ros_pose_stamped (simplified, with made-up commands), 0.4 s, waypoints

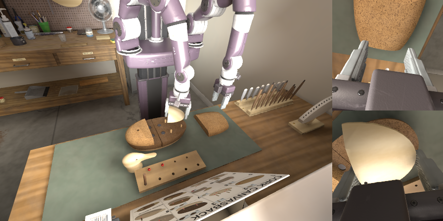R 378 -52 132, -2 -7 -100, 44 89 -7, 88. L 394 191 156, 0 0 -100, -100 2 0, 62. Base. Camera 869 -335 644, -69 32 -65, 39 92 4
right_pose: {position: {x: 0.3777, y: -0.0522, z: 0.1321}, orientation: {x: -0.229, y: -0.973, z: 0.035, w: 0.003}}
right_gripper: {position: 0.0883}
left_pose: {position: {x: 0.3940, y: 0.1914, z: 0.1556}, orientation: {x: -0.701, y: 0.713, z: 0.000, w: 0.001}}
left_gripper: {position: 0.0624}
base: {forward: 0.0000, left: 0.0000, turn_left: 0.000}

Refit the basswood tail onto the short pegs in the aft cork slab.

right_pose: {position: {x: 0.3772, y: -0.0510, z: 0.1286}, orientation: {x: -0.078, y: -0.997, z: 0.007, w: -0.005}}
right_gripper: {position: 0.0784}
left_pose: {position: {x: 0.3919, y: 0.1906, z: 0.1563}, orientation: {x: -0.699, y: 0.715, z: 0.000, w: -0.001}}
base: {forward: -0.0001, left: -0.0002, turn_left: 0.000}
